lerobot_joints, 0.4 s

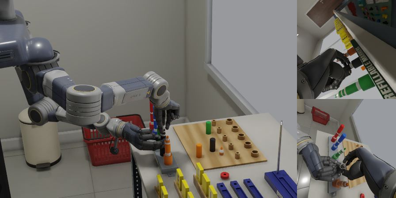R joints 78 91 -99 100 107 -48 -30, 461 -291 125, 0 -1 -100, 72 70 -1, 19, tips 15 30 124, 24 64 125, 6 64 125, -10 40 66, -21 39 59. L joints -53 21 -2 68 57 -3 -145, 458 -286 72, 94 -35 -6, 35 94 0, 12, tips 15 -32 124, 24 -59 125, 7 -60 125, -10 -43 56, -22 -41 51. Torso joints 599. Base. Camera -191 -1640 905, 37 83 -41, 91 -42 -4
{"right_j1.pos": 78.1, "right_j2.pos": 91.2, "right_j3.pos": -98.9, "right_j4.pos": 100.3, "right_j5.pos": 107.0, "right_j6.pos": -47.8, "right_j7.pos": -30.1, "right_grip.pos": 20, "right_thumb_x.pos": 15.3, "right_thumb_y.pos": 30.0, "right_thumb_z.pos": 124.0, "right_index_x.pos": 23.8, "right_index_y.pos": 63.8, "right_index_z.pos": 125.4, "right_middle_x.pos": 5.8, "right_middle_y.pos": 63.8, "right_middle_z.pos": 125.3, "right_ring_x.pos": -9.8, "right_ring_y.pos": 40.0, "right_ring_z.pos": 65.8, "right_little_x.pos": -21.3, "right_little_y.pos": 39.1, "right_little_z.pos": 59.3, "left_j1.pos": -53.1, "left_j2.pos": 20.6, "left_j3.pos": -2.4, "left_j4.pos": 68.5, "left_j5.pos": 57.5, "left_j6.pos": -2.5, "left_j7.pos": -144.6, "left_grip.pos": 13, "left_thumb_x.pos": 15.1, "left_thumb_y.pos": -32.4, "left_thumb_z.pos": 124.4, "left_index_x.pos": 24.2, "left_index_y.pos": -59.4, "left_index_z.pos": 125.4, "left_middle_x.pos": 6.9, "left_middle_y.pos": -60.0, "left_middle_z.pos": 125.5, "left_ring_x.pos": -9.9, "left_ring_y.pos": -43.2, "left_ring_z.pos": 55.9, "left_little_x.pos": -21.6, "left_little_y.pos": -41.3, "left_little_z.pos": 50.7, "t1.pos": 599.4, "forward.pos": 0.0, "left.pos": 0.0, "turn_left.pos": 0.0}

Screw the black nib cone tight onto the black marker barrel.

{"right_j1.pos": 65.6, "right_j2.pos": 84.5, "right_j3.pos": -91.0, "right_j4.pos": 78.6, "right_j5.pos": 120.8, "right_j6.pos": -79.5, "right_j7.pos": -79.1, "right_grip.pos": 19, "right_thumb_x.pos": 15.4, "right_thumb_y.pos": 29.7, "right_thumb_z.pos": 124.0, "right_index_x.pos": 23.8, "right_index_y.pos": 63.3, "right_index_z.pos": 125.8, "right_middle_x.pos": 5.8, "right_middle_y.pos": 63.0, "right_middle_z.pos": 125.2, "right_ring_x.pos": -9.9, "right_ring_y.pos": 40.1, "right_ring_z.pos": 65.4, "right_little_x.pos": -21.0, "right_little_y.pos": 38.8, "right_little_z.pos": 58.6, "left_j1.pos": -53.4, "left_j2.pos": 20.6, "left_j3.pos": -2.0, "left_j4.pos": 68.6, "left_j5.pos": 57.3, "left_j6.pos": -2.6, "left_j7.pos": -144.5, "left_grip.pos": 0, "left_thumb_x.pos": 17.1, "left_thumb_y.pos": -51.6, "left_thumb_z.pos": 117.4, "left_index_x.pos": 22.0, "left_index_y.pos": -48.3, "left_index_z.pos": 121.3, "left_middle_x.pos": 6.1, "left_middle_y.pos": -51.0, "left_middle_z.pos": 121.6, "left_ring_x.pos": -10.1, "left_ring_y.pos": -43.4, "left_ring_z.pos": 55.7, "left_little_x.pos": -21.2, "left_little_y.pos": -41.3, "left_little_z.pos": 50.7, "t1.pos": 599.2, "forward.pos": 0.1, "left.pos": 0.0, "turn_left.pos": 0.0}
